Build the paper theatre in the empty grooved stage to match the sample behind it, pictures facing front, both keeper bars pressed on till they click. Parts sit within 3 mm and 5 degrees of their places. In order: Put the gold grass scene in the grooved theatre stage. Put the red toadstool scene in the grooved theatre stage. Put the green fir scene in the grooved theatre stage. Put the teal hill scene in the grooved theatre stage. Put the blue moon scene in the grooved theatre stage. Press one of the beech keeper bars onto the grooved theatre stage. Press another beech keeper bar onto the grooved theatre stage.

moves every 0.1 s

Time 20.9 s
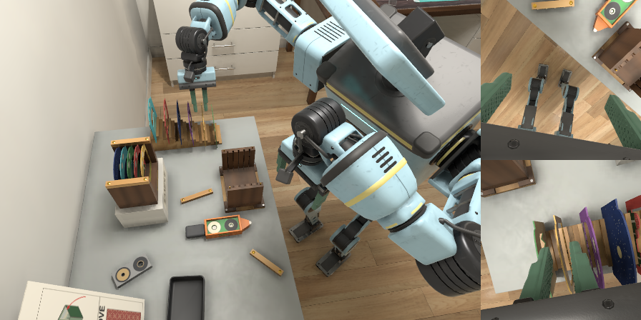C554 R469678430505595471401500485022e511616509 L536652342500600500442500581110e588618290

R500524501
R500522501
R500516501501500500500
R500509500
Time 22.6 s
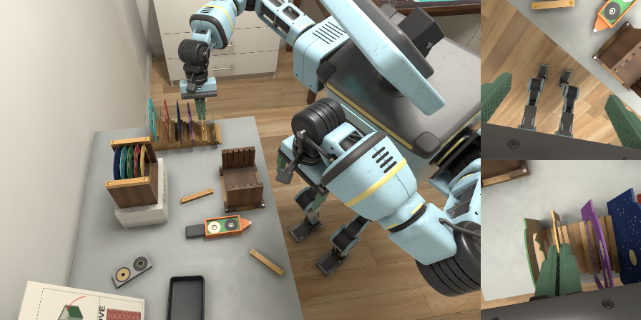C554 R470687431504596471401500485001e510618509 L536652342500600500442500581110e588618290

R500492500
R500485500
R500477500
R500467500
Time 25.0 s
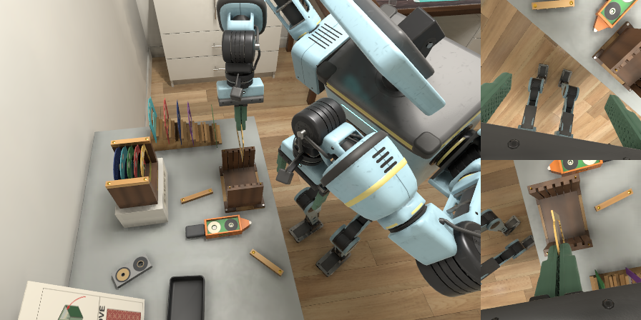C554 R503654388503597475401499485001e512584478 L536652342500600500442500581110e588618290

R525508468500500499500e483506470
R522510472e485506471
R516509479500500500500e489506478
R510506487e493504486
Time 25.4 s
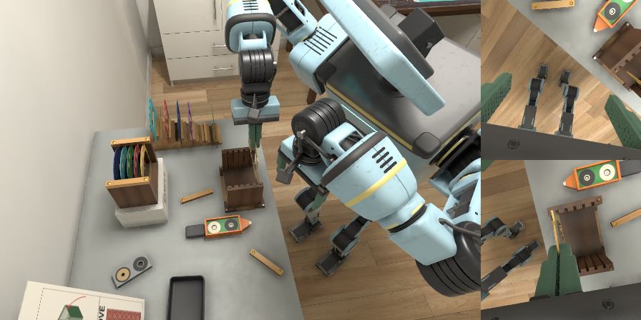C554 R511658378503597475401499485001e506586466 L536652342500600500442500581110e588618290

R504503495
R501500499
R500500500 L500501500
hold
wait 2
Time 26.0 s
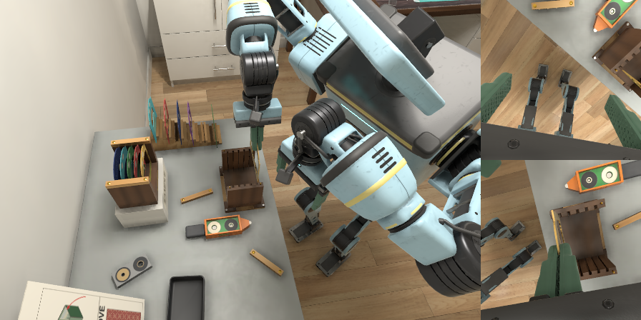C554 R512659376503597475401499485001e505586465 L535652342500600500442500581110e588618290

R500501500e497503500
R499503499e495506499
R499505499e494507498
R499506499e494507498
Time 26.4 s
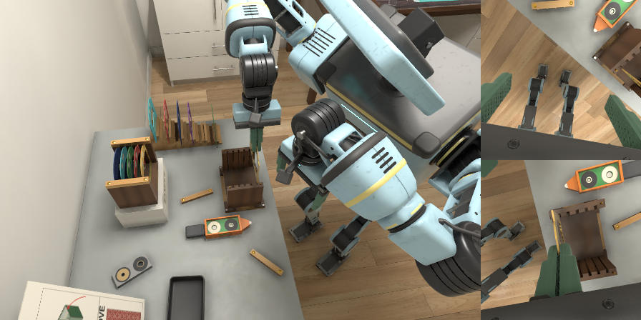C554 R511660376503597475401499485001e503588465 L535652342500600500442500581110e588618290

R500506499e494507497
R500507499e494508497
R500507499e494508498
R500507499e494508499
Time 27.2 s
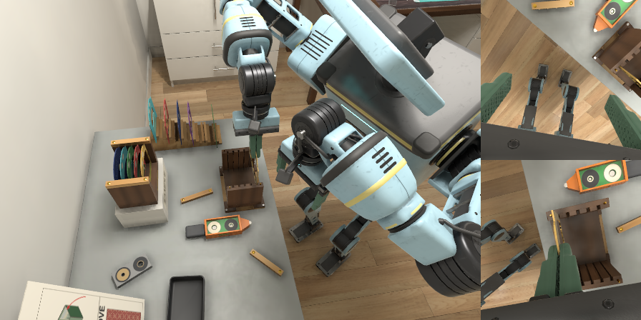C554 R511668376503596473401499485001e498595465 L536652342500600500442500581110e588618290

R499529503497500499500
R500531502
R500528500e492510493
R500523500e490515495
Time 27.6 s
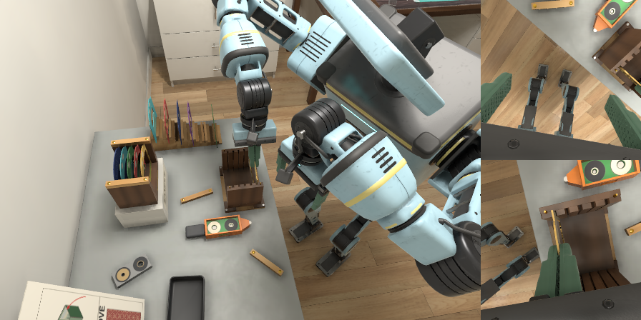C554 R511680377504595470401499485001e495599464 L535652342500600500442500581110e588618290

R500515500e491514499
R500508501e495510500
R500503500
hold
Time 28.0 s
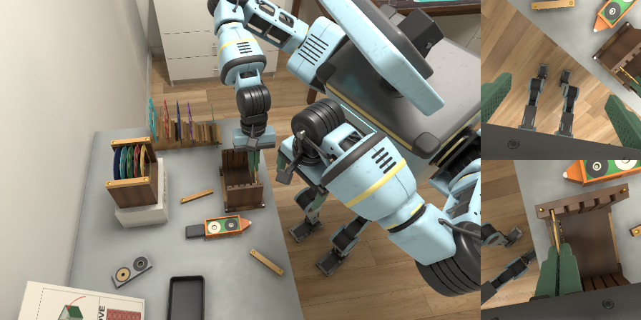C554 R511685377504595470401499485001e493604463 L535652342500600500442500581110e588618290

hold
hold
R500500500500500500510
R500500500500500500508
hold
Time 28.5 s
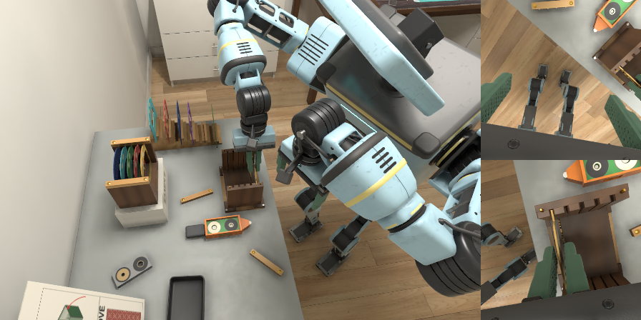C554 R511685377504595470401499485008e493603463 L535652342500600500442500581110e588618290

hold
R500497500
R500491500
R497485502500500500503
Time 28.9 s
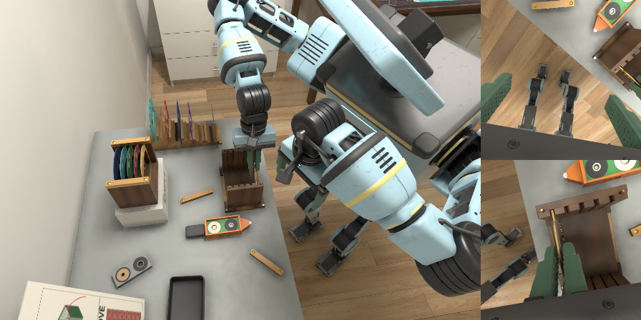C554 R511684377504595470401499485008e493603464 L535652342500600500442500581110e588618290

R491481506
R481481513500500500509
R470483521
R461487526500500500503
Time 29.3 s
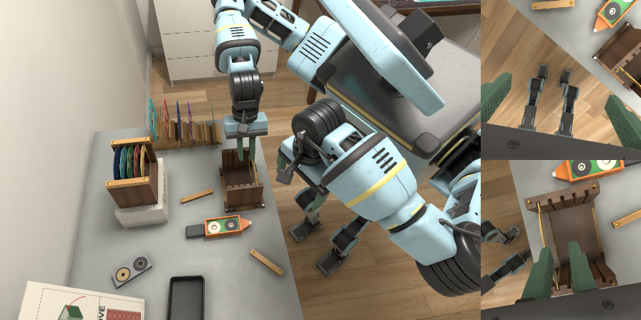C554 R505676381504595470401499485019e495604473 L536652342500600500442500581110e588618290

R457489528
R456490529e503519531
R455491530e503520527
R455493530
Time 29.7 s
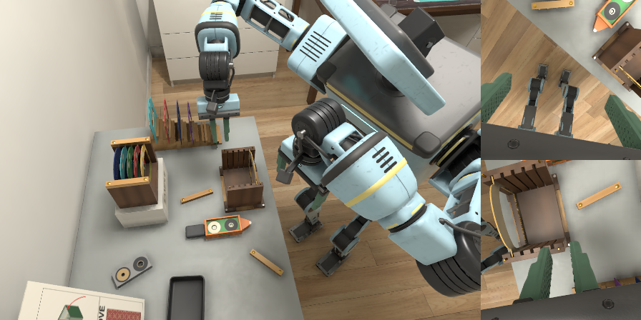C554 R485671395504595470401499485022e496612487 L535652342500600500442500581110e588618290

R455495530
R455494530
R455494530
R455494530
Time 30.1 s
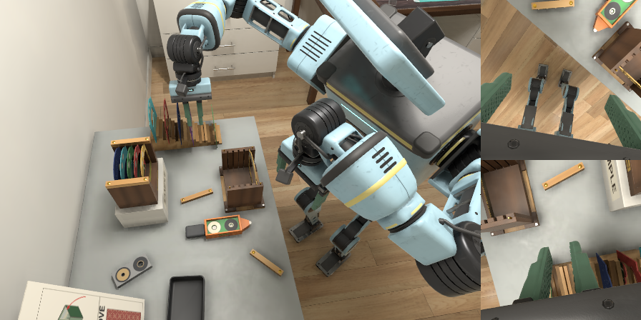C554 R468669407504595470401500485022e498617494 L536652342500600500442500581110e588618290

R455494530
R456493529
R458493528501500501500
R465494523e495502493
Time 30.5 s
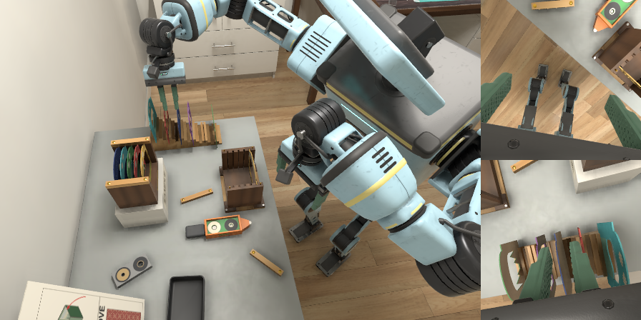C554 R449666420505595470401500485022e498617493 L535652342500600500442500581110e588618290

R476496515
R487498508
R495499503
R499500501
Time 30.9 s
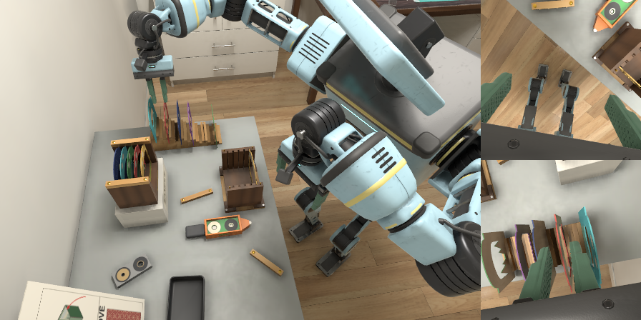C554 R440664426504596471401500485022e497618492 L535652342500600500442500581110e588618290

hold
hold
R500504500
R500510500
R500517500
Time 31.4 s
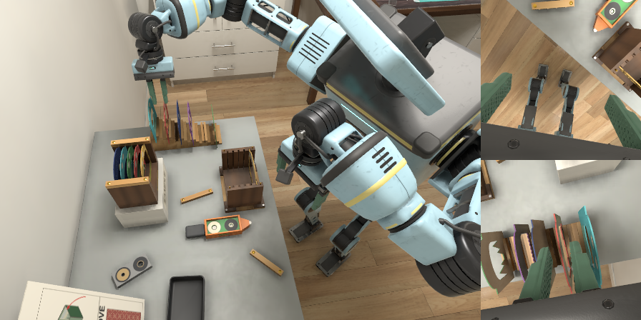C554 R440666426504596471401500485022e497618492 L536652342500600500442500581110e588618290

R500522499
R500524499500500499500
R500521500
R500515500
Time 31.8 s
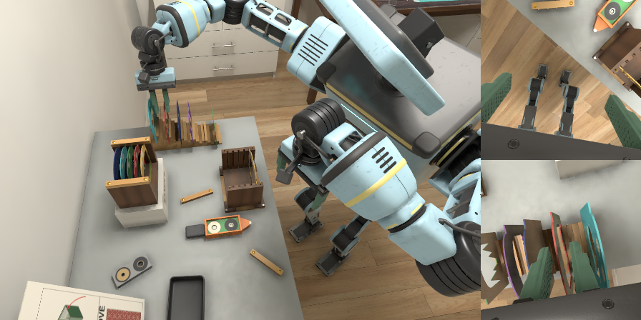C554 R440675426505596472401500485022e496621492 L535652342500600500442500581110e588618290

R500509500
hold
hold
R500500500500500500492
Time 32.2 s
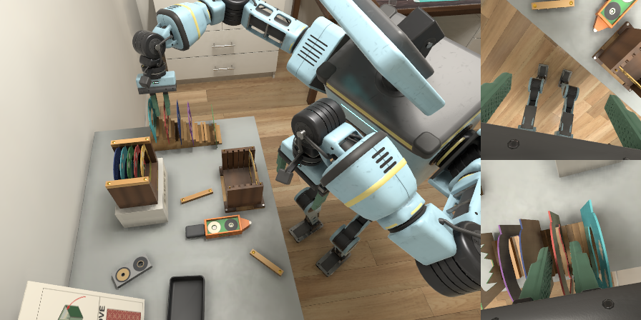C554 R440678426505596471401500485022e496622492 L535652342500600500442500581110e588618290

hold
R500500500500500500494
hold
R500500500500500500497
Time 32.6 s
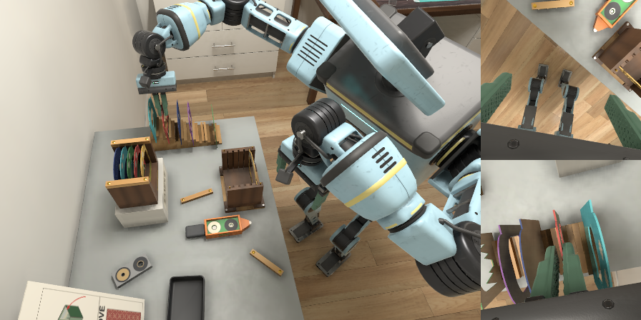C554 R440678426505596471401500485007e496622492 L535652342500600500442500581110e588618290

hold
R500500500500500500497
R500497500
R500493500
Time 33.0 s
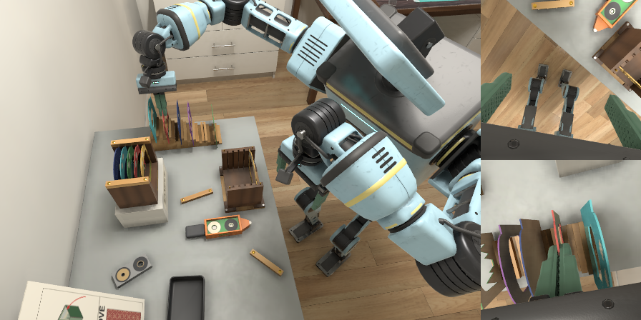C554 R440678426505596471401500485001e496622492 L535652342500600500442500581110e588618290

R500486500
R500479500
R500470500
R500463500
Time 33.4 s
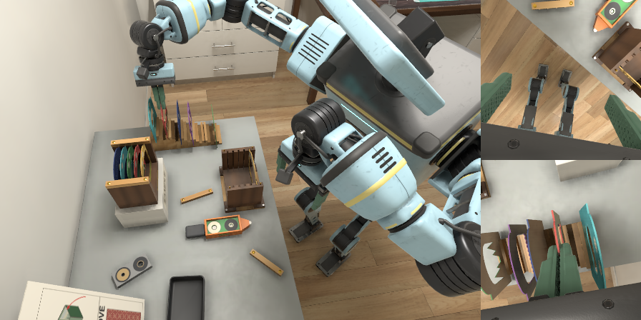C554 R440669426505596471401500485002e496619492 L535652342500600500442500581110e588618290

R500459499
R500461500e501489494
R500471500
R500483500
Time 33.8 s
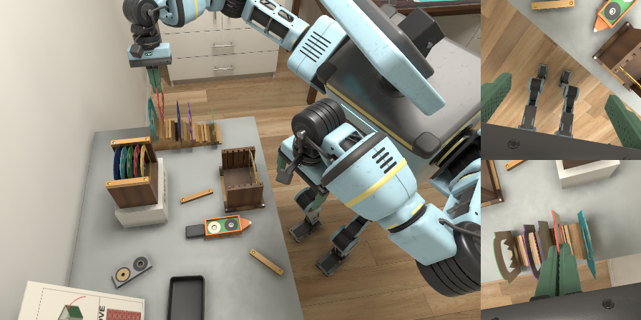C554 R440653426505596471401500485001e497614490 L536652342500600500442500581110e588618290

R500492500
hold
hold
R509497493
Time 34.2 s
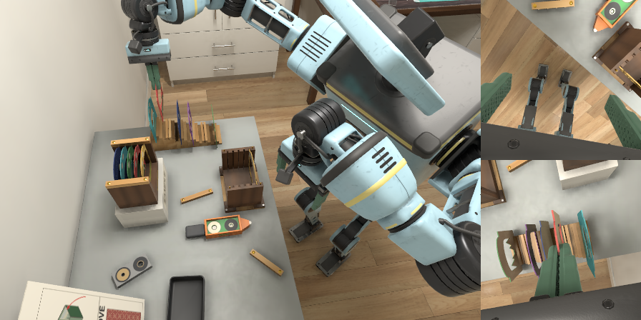C554 R440651426505596471401500485001e497613489 L535652342500600500442500581110e588618290

R519493485
R531490477501500500500
R539490472
R544495468501500500500
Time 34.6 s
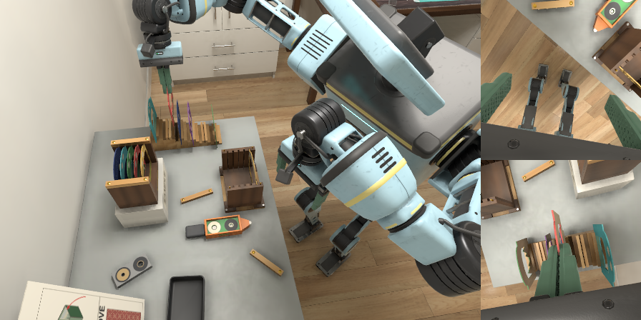C554 R452648417504596472401500485001e499610490 L536652342500600500442500581110e588618290

R544501468501500500500e502494498
R544505468501500500500e500494495
R544506467e499492491
R544506467501500500500
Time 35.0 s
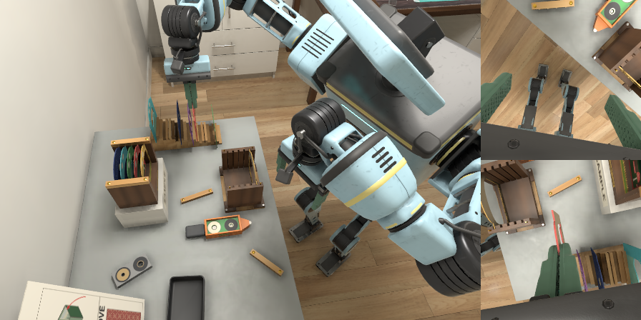C554 R468649404503596473401499485001e499606488 L535652342500600500442500581110e588618290

R544507468
R544506468
R544506468500499500500
R543505468501499500500e500483472
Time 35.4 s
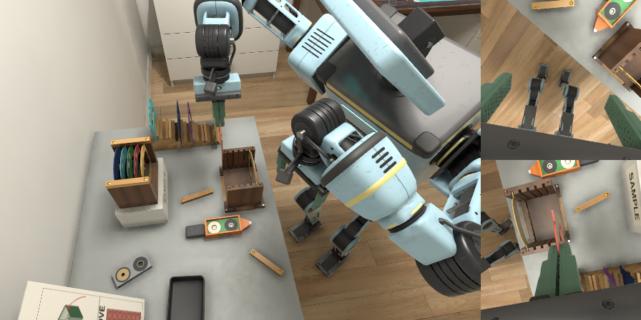C554 R490652388503597475401499485001e499599479 L535652342500600500442500581110e588618290

R542504469501500500500e501484469
R536504473
R528506479500500500500
R517509487
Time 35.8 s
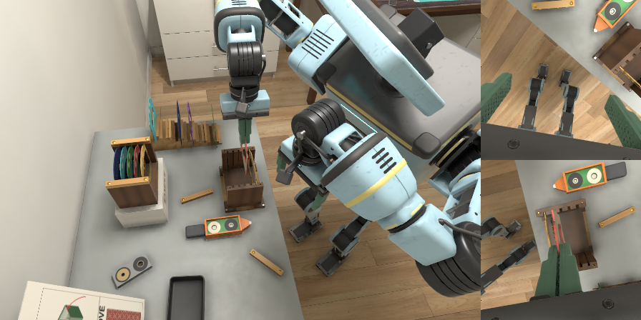C554 R505654377502597476401499485001e500593467 L536652342500600500442500581110e588618290

R508512494
R502511498
R500507500
R500503500
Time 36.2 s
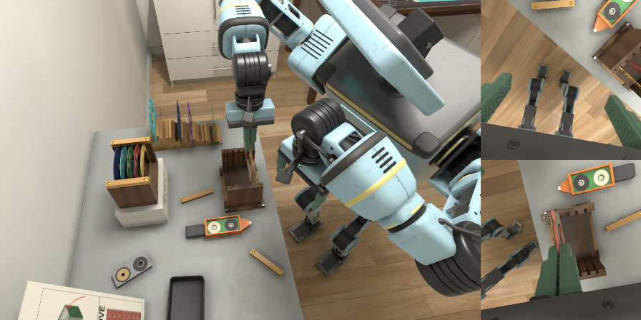C554 R507658375502597476401499485001e500592465 L535652342500600500442500581110e588618290

hold
hold
R500502500
R500504500
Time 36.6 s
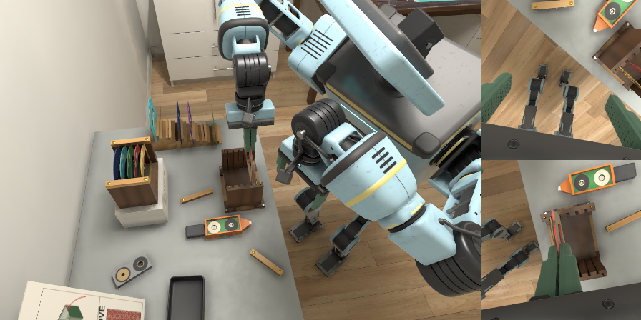C554 R507658375503597475401499485001e500593465 L535652342500600500442500581110e588618290

R500506501
R500507501501500500500
R500508500
R500507499
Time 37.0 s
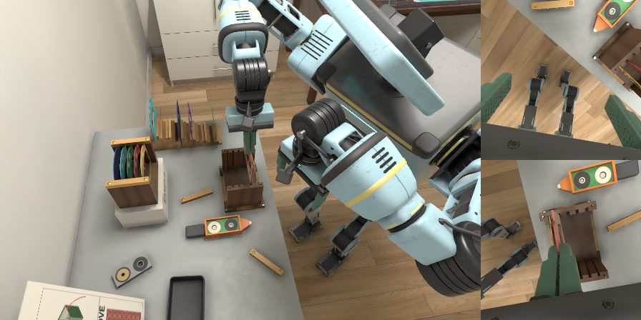C554 R507662375503597476401499485001e499593464 L535652342500600500442500581110e588618290

R500507499
R500507499499500500500
R500508500
R500511502498500499500
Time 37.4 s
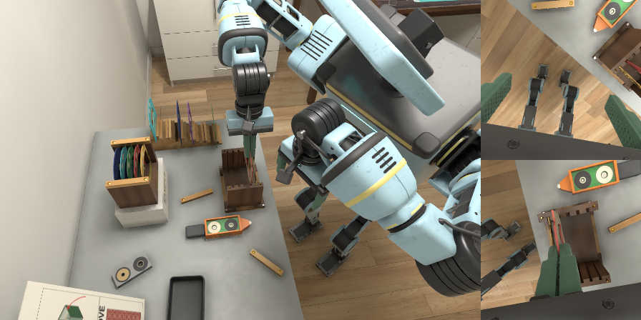C554 R507664375502597476401499485001e499594463 L535652342500600500442500581110e588618290

R500517503496500499500
R499523504496500499500e492514508
R499528503497500499500e491515502
R500532501e492512496
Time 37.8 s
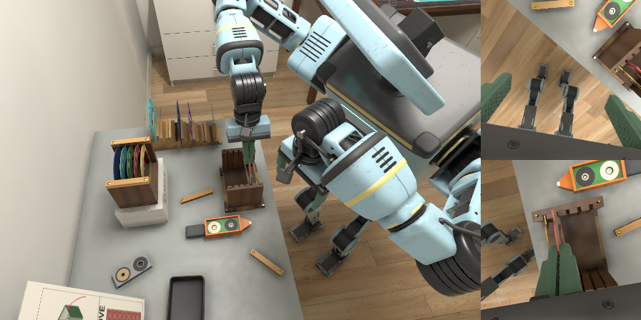C554 R507676376504596471401500485001e496599466 L535652342500600500442500581110e588618290

R500529500
R500522500
R500514500
R500508500
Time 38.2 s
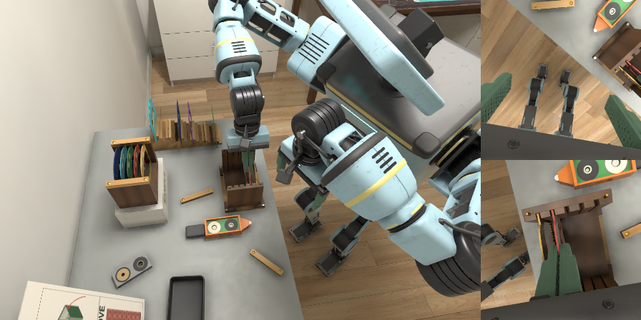C554 R507684376504595471401499485001e494602463 L535652342500600500442500581110e588618290

R500504501
hold
hold
R500501500500500500510
R500501500500500500508
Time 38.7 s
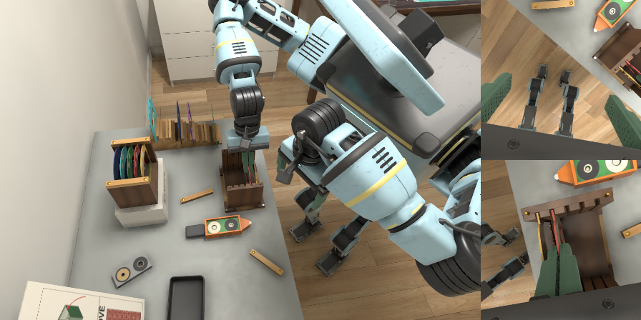C554 R507685376504596471401499485008e494602463 L536652342500600500442500581110e588618290

hold
hold
R500499500
R500495500
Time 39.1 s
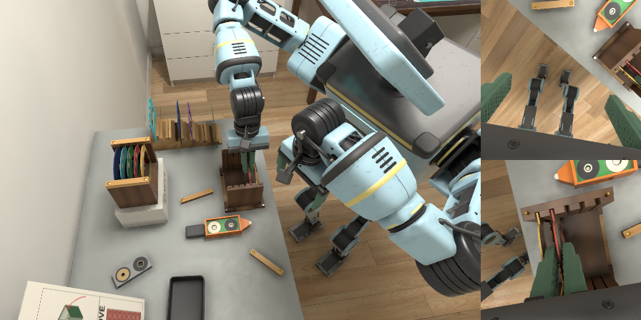C554 R507685376504596471401499485008e493602463 L536652342500600500442500581110e588618290

R500490500500500500503
R498484503
R496481507500500500513
R493482515
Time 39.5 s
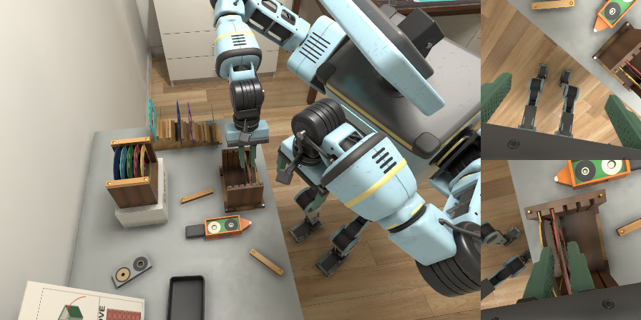C554 R506679378504595470401499485021e495601466 L535652342500600500442500581110e588618290

R489486523
R485491531
R482496535
R480500539e506525544
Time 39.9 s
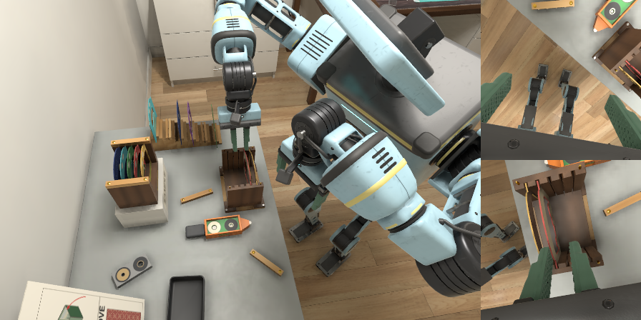C554 R501675388504595470401499485021e497605482 L536652342500600500442500581110e588618290

R478503542e508531545
R478504544
R478504544
R477503544
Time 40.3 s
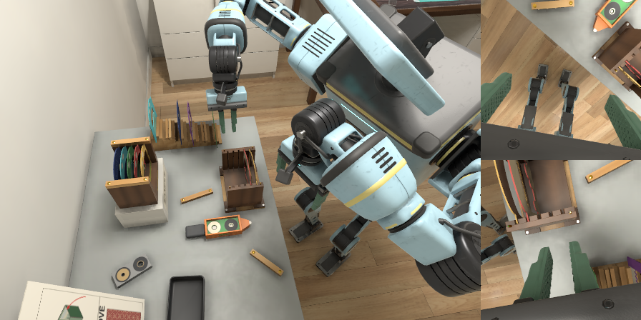C554 R491676409504595470401500485021e502619501 L535652342500600500442500581110e588618290

R477503544
R478501543
R480500539
R485500528
